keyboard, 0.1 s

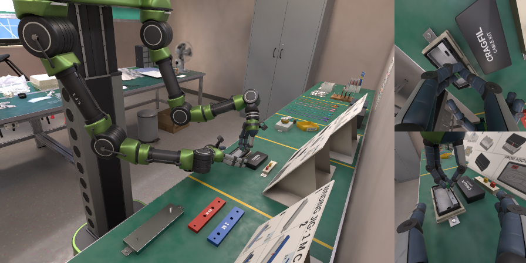R 185 535 903, 82 31 48, 51 0 -86, 126, tips 0 -75 146, 12 74 147, -12 74 147. L 250 538 977, -14 99 2, 23 5 -97, 0, tips 0 7 145, 12 -4 146, -12 -9 147. Base. Camera 596, 2 43 90, 100 -5 0

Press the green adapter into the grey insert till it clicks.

L> f1
